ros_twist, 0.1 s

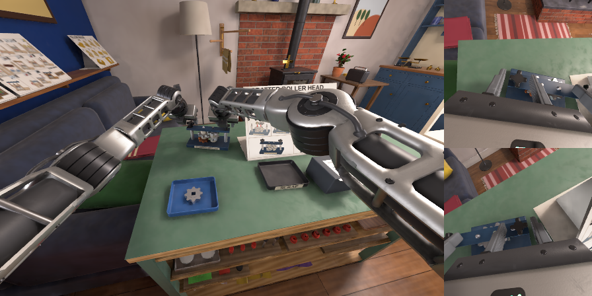R 720 -28 116, 66 -11 -74, -16 -99 0, 51. L 745 134 117, 67 -11 -74, -16 -99 0, 50. Base. Head -1 36. Camera 128 -1 419, 80 -1 -59, -2 -100 0

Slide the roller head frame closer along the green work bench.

right_twist: {linear: {x: 0.003, y: 0.001, z: -0.009}, angular: {x: 0.00, y: 0.00, z: 0.00}}
right_gripper: {position: 0.051}
left_twist: {linear: {x: 0.000, y: -0.004, z: -0.009}, angular: {x: 0.00, y: 0.00, z: 0.00}}
left_gripper: {position: 0.050}
cmd_vel: {linear: {x: 0.000, y: 0.000}, angular: {z: 0.00}}
head: {pan: 0.00, tilt: 0.00}
